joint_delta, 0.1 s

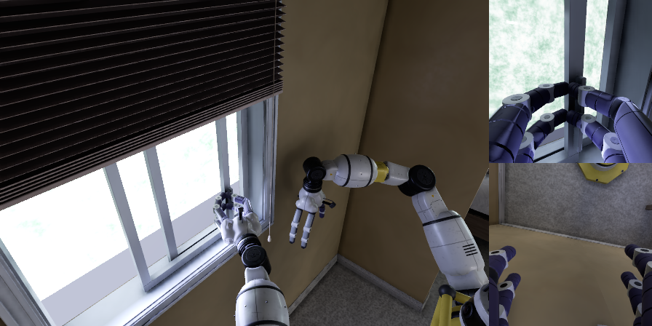R joints 136 34 -119 78 -54 98 127, 734 -354 1098, 0 0 -100, 0 100 0, 202, tips 29 -117 235, 29 116 235, -29 116 235, -29 -116 235. L joints 125 22 -106 81 -136 17 -13, 992 -58 1358, 78 -63 0, -63 -78 0, 0, tips 29 5 233, 29 -13 235, -29 -15 235, -29 3 230. Torso joints 434. Camera 391 727 2170, 46 -71 -54, -85 -53 -2

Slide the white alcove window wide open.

R501502500501500499500500 L490457515480477498524500t500479488i500541479m500540479r500474486
